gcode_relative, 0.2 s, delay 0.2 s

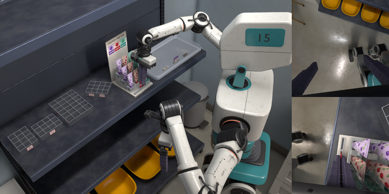R 538 -92 1059, 5 12 -99, 92 -40 0, 3. L 269 331 1106, 0 0 -100, 0 -100 0, 128. Base. Camera 94 974 2079, 27 -66 -70, -94 -33 -4

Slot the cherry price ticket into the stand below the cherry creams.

T1 G91 G1 X0.1 Y0.0 Z-3.9 A0.0 B0.0 C0.0 S0.0
